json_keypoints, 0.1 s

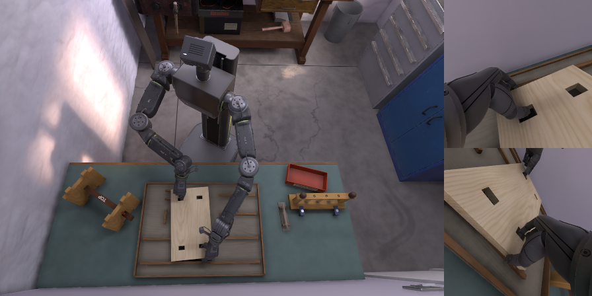R 533 140 39, 14 -21 -97, 83 56 0, 26, tips 13 13 104, 13 65 105, 6 37 53, -8 34 48, -18 34 44. L 728 392 38, 26 -39 -88, -83 -56 0, 26, tips 12 -13 104, 12 -66 105, 5 -38 53, -8 -34 48, -18 -34 43. Base. Camera 742 442 1306, -39 -17 -90, -49 87 5
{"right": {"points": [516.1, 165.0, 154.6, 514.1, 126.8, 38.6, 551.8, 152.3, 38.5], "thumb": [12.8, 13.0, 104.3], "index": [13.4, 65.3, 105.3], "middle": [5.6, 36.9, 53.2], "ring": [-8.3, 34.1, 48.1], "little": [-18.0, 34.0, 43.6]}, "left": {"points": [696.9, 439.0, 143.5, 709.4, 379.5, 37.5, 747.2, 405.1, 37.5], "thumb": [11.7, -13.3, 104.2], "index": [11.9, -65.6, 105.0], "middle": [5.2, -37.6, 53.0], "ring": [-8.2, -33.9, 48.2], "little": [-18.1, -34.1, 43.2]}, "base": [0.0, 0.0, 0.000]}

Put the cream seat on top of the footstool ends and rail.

{"right": {"points": [520.6, 160.3, 172.3, 525.7, 126.4, 56.3, 550.3, 144.0, 56.2], "thumb": [14.5, 34.4, 99.4], "index": [15.0, 46.5, 101.2], "middle": [5.6, 37.4, 53.0], "ring": [-8.9, 34.6, 47.8], "little": [-17.8, 34.4, 43.3]}, "left": {"points": [695.2, 438.0, 161.3, 715.1, 383.0, 55.4, 740.1, 400.9, 55.3], "thumb": [13.6, -31.9, 100.3], "index": [14.8, -43.9, 100.1], "middle": [5.2, -37.2, 53.4], "ring": [-8.2, -34.1, 48.1], "little": [-17.8, -34.2, 42.9]}, "base": [0.1, -0.2, 0.000]}
